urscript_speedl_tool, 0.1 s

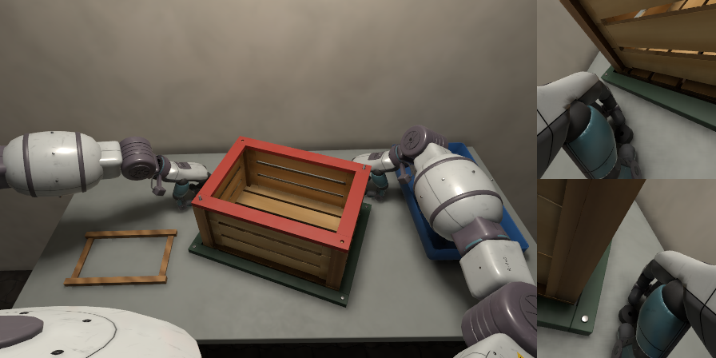R 253 766 698, -1 100 0, -81 -1 59, 19, tips 24 30 133, 25 86 134, 9 54 92. L -236 765 679, 0 100 0, -78 0 -63, 18, tips 24 -31 133, 26 -85 135, 9 -54 93. Base. Camera 764, -2 71 71, 100 3 0

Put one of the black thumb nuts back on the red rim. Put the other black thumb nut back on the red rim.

speedl(in_tool([0.000, 0.000, 0.000, 0.00, 0.00, 0.00]), a=5) # right
rq_move(220) # right
set_thumb([0.006, 0.011, 0.000]) # right
set_index([0.001, -0.017, 0.001]) # right
set_middle([0.000, 0.000, 0.000]) # right
speedl(in_tool([0.000, 0.000, 0.000, 0.00, 0.00, 0.00]), a=5) # left
rq_move(223) # left
set_thumb([0.000, 0.000, 0.000]) # left
set_index([0.003, 0.016, 0.000]) # left
set_middle([0.000, 0.000, 0.000]) # left
set_base([0.000, 0.000, 0.00])
